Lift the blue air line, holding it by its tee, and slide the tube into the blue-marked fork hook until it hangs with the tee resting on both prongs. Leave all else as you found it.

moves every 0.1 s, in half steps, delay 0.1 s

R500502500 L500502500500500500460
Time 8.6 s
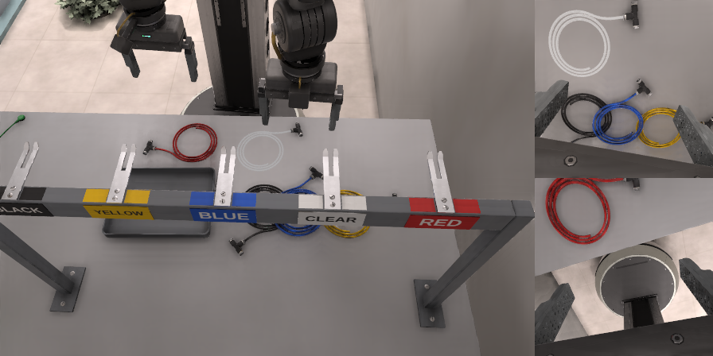C557 R448648410500600500401500513110e405536429 L514648377500600500599500487110e561559410

L499508502501506503460
L501516503506516508460
L509526503504528514460
L523534500495540521470
L534538499483546524500
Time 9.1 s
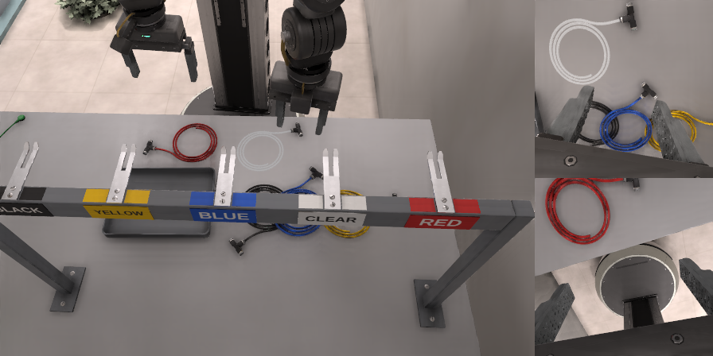C557 R448648410500600500401500513110e405536429 L515651378494600502596507473054e564562411

L540538495472546524500
L539536492464542523500
L538536488459538520500
L532534488458532517500e582534561
L526532488459524513500
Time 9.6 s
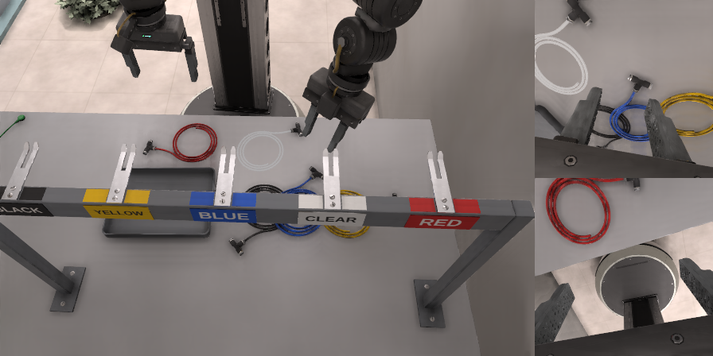C557 R448648410500600500401500513110e405536429 L525660376472594482577511437046e587571422

L517526487467514510500
L510520489474506508500
L505514493483502505500
hold
hold
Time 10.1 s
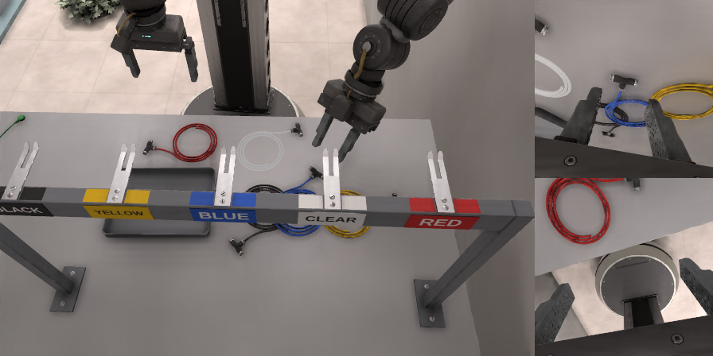C557 R448648410500600500401500513110e405536429 L528665373464586464570500429046e598579432

hold
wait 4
L490516492497500501500
L482530485497498503500
L479542482497498503500
L481544483497498503500
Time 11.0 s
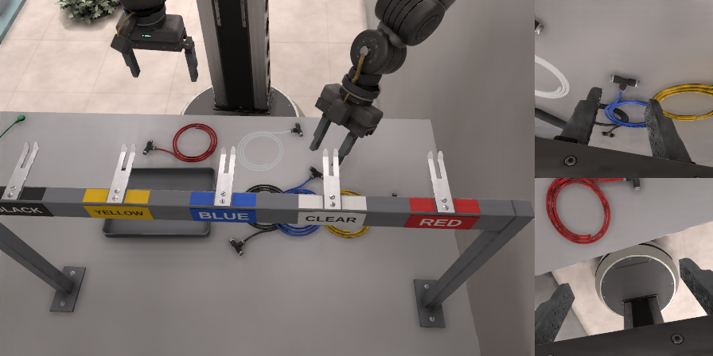C557 R448648411500600500401500513110e405536429 L526668372463585463571500429046e597581430

L486540486
L492530493
L497518497
L499510497498500499500
hold
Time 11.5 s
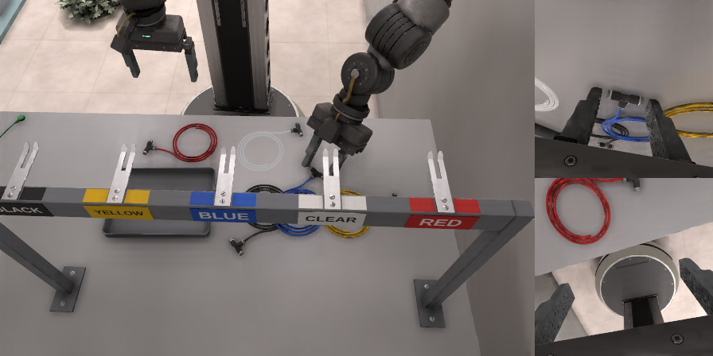C557 R448648410500600500401500513110e405536429 L523676369462584461571500430046e593587427

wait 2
L499504502500500500460
L499504502500500500460
L499504502500500500460
hold
L501504498500500500490
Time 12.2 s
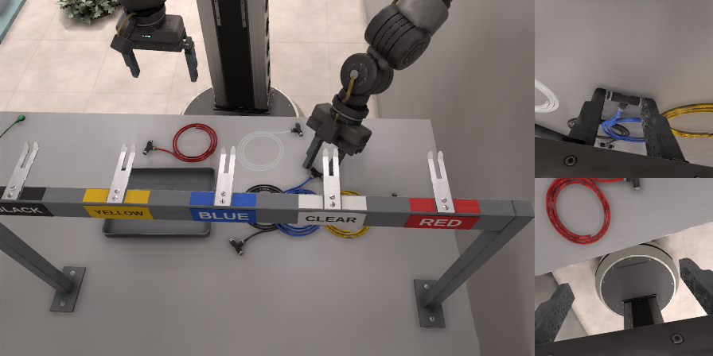C557 R448648411500600500401500513110e405536429 L523676369462584461571499430036e593587427

L501504498500500500490
L501504498500500500490
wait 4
L503482499499500497500e504480501
L505456498497498497500e509464505
L503424492493496491500e506444500
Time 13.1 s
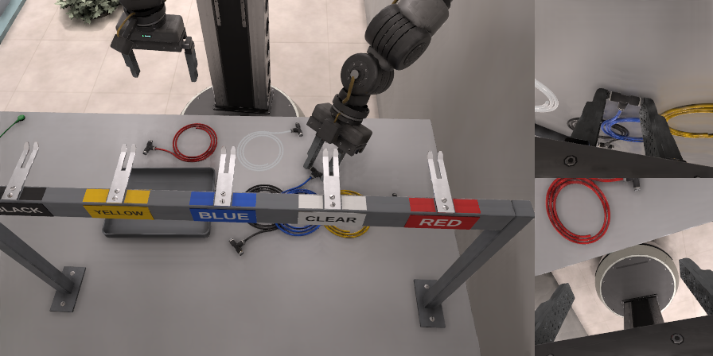C557 R448648410500600500401500513110e405536429 L523676369462584461571499430035e593586428

L499406491489496483500
L492392487485504471500
L486382480480514461500
L479386476479522452500e436402460
L473394474478526448500e418400456
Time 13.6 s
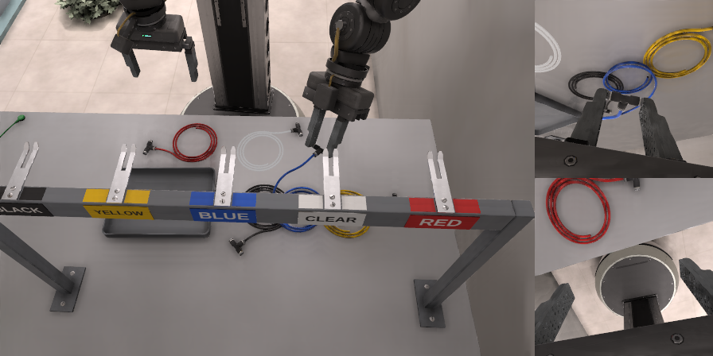C557 R448648410500600500401500513110e405536429 L523651366476584452567478429035e591570425

L470400470479530444500e404398460
L466406469483532441500e396404465
L465410468485534440500e387410473
L461414465488534438500e382416480
L461422465490534437500e379420489
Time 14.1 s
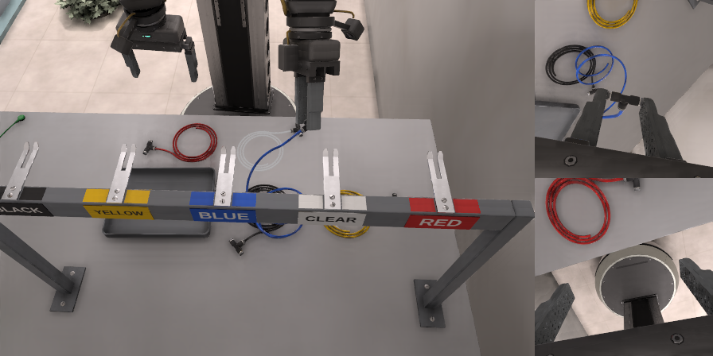C557 R448648410500600500401500513110e405536429 L515626359501580441527442423035e568547416

L458424464493534436500e368418500
L460430464497534435500e370430507
L458432464499532436500e377448512
L460438464503530437500e383466512
L458442462506530436500
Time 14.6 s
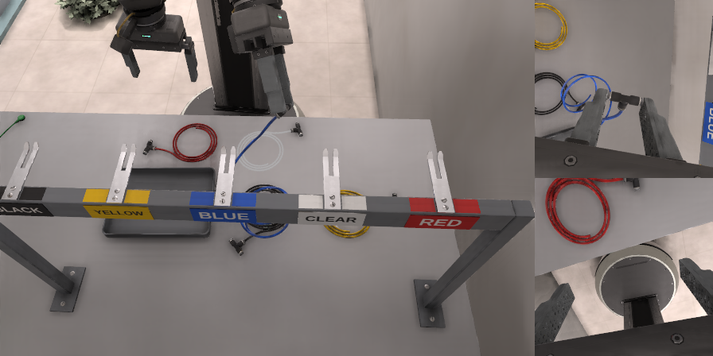C557 R448648410500600500401500513110e405536429 L505607350525570433469440426035e536530416

L459446460507528437500
L459450460511526440500
L464458464511524445500
L469464468511520451500
L476474472511516462500
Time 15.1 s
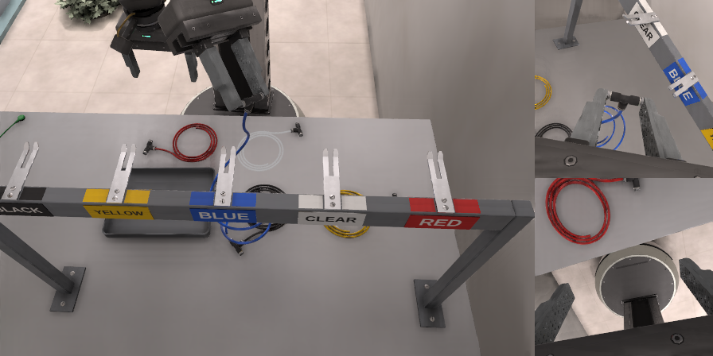C557 R448648410500600500401500513110e405536429 L495593340543558430428474435035e509528419

L481480476511512470500
L485488482508510477500
L489492488505506485500
hold
hold
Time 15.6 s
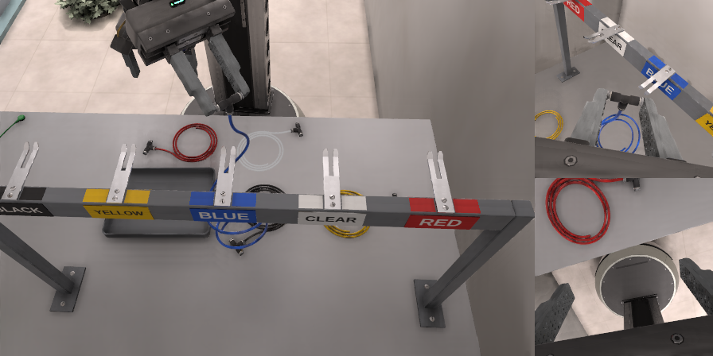C557 R448648410500600500401500513110e405536429 L490588334549552430418499442035e497533421

hold
hold
hold
hold
hold
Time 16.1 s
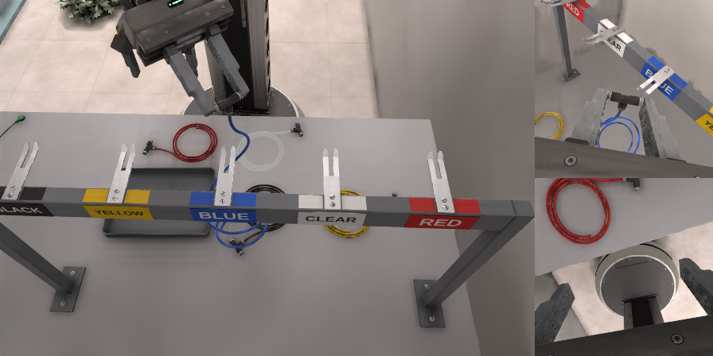C557 R448648410500600500401500513110e405536429 L490588334550551430418500442035e496533421

hold
hold
hold
hold
L502506484501502498500
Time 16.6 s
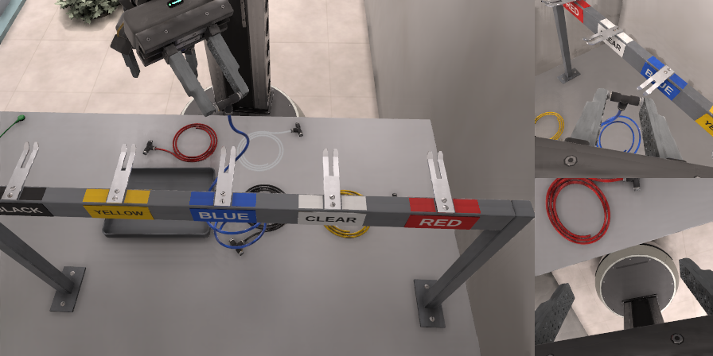C557 R448648410500600500401500513110e405536429 L490588334550551430418500442035e496533421

L502510469
L501512460
L499510461e490534486
L499508468e492534487
L500504475e493528489
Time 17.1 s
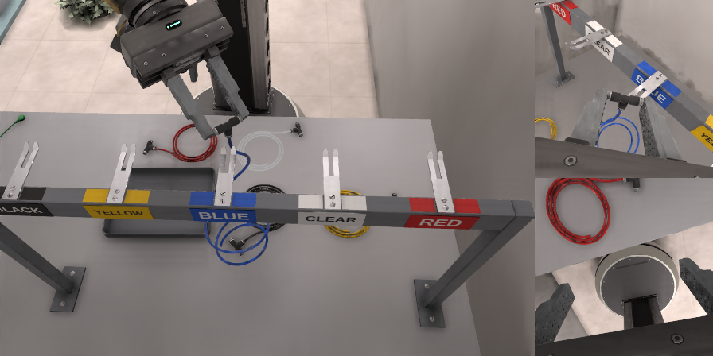C557 R448648410500600500401500513110e405536429 L490590326549552430418501443035e494539418

L500502477e490526492
L499502478e489526494
L498504480e489524496
L499506485e489522494
L500506489e495516496
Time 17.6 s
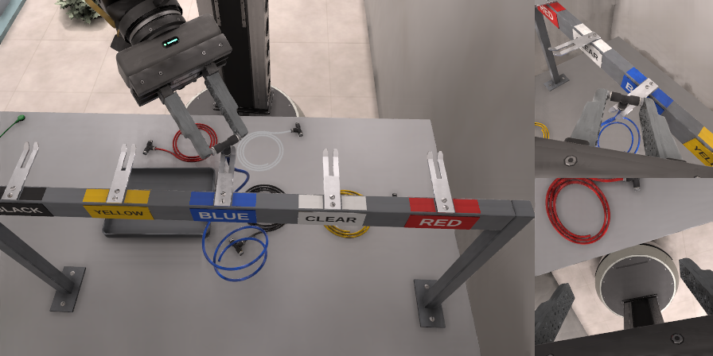C557 R448648410500600500401500513110e405536429 L490590320549551430418501443035e492547416

L499510496e499512496
L501508498
L500510500
hold
hold
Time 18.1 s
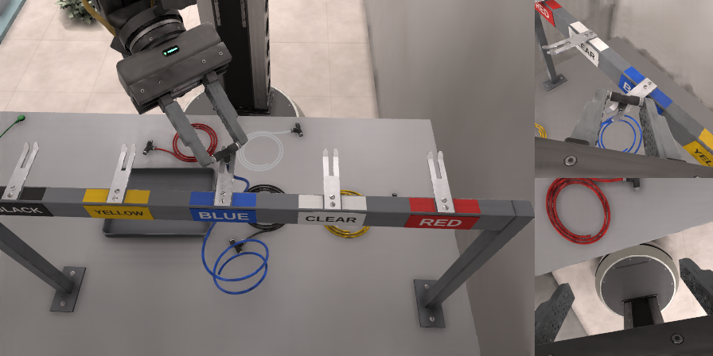C557 R448648410500600500401500513110e405536429 L490591319549551430418501443035e491550415

hold
hold
hold
hold
hold
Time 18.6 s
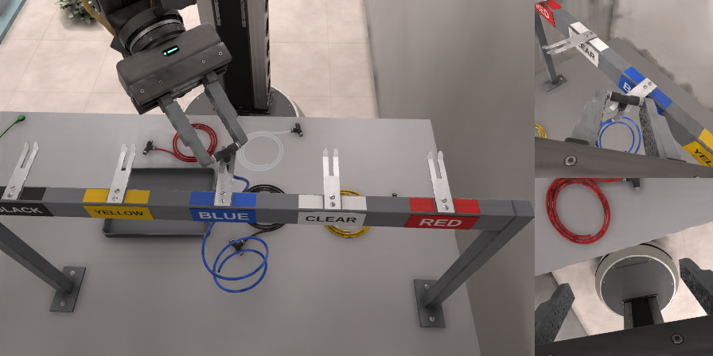C557 R448648410500600500401500513110e405536429 L490591319550551429418501443035e491550415

L500504500500500500533
hold
hold
hold
hold
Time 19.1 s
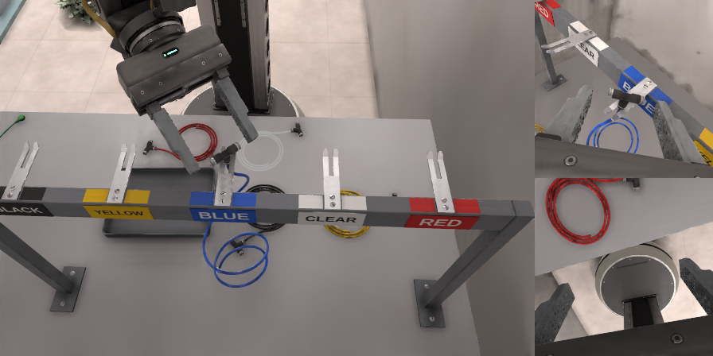C557 R448648410500600500401500513110e405536429 L489592319550551429418501443068e491550415

hold
hold
L497498508
L491492514
L480480533
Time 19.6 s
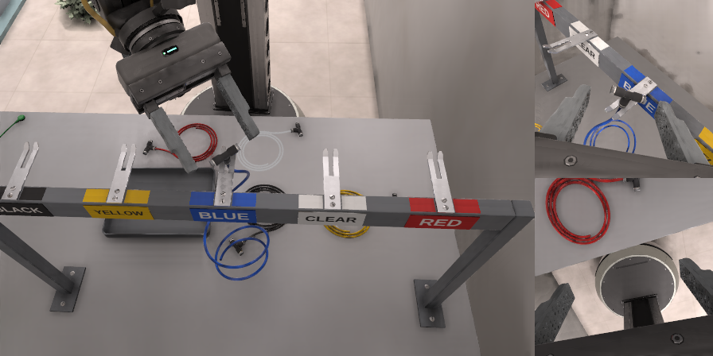C557 R448648410500600500401500513110e405536429 L489591320550551429418501443068e491550415

L467470550
L463462563
L463464568e490440535
L472472560e487442538
L481480546e486456533
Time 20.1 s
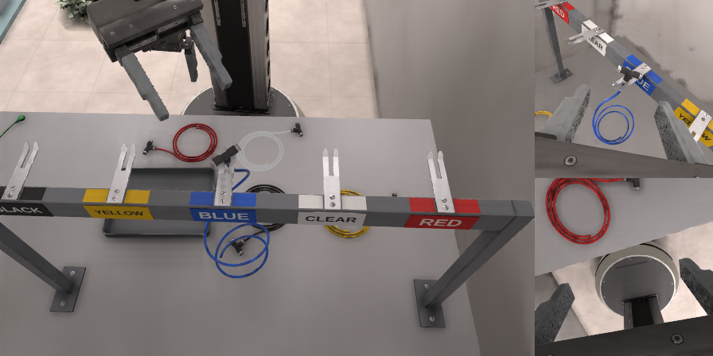C557 R448648410500600500401500513110e405536429 L481583333549550429418500443068e491539420

L491490526e491476520
L497498509
hold
hold
hold
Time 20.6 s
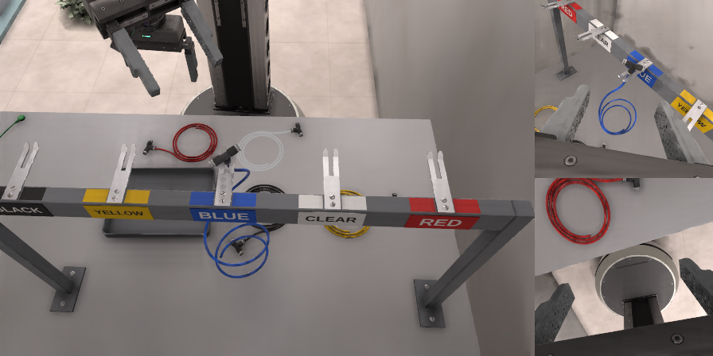C557 R448648410500600500401500513110e405536429 L479581338549551429418501443068e489533424

hold
hold
hold
hold
hold
hold
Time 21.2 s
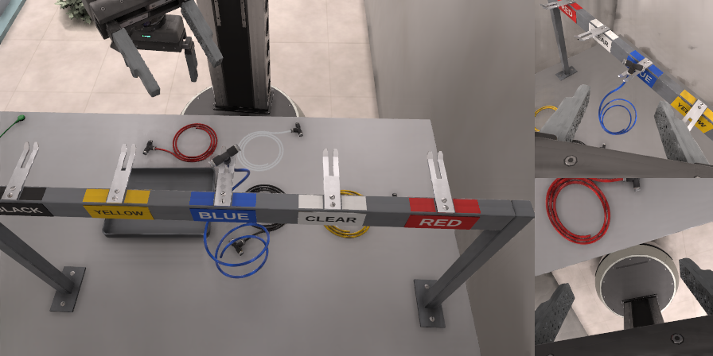C557 R448648410500600500401500513110e405536429 L479581338550551430418501443068e489533424

hold
hold
hold
hold
hold
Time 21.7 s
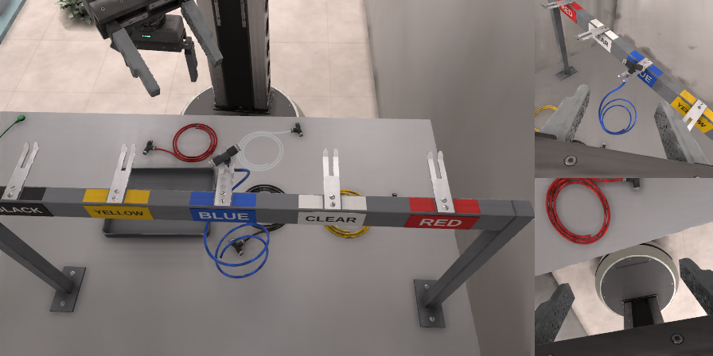C557 R448648410500600500401500513110e405536429 L479581338550551429418501443068e489533424

done
